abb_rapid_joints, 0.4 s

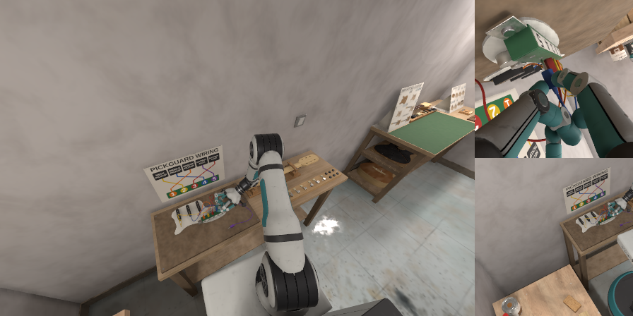R joints 17 58 102 57 70 -168, 510 70 919, -11 86 -50, -20 48 86, 38, tips 0 28 100, 9 -3 148, 16 21 108, -16 22 108, -13 -4 150. Torso joints 788. Base. Camera 21 154 1742, 69 -28 -67, -38 -93 0
MoveAbsJ [17.0,57.5,101.9,57.1,69.7,-168.1], vmax, fine, tool0;
g_MoveTo 38.4;
Set_thumb [0.0,28.2,100.5];
Set_index [8.7,-2.6,148.0];
Set_middle [15.7,21.5,107.9];
Set_ring [-16.0,21.5,107.8];
Set_little [-13.5,-3.7,149.6];
Set_torso [788.1];
Set_base [0.0,0.0,0.0];

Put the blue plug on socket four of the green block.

MoveAbsJ [17.1,58.1,101.6,57.2,69.5,-168.4], vmax, fine, tool0;
g_MoveTo 38.0;
Set_index [-3.8,-1.3,141.1];
Set_middle [15.7,21.5,108.1];
Set_ring [-16.0,21.6,107.9];
Set_little [-2.7,-2.7,144.4];
Set_base [-0.1,0.1,0.0];
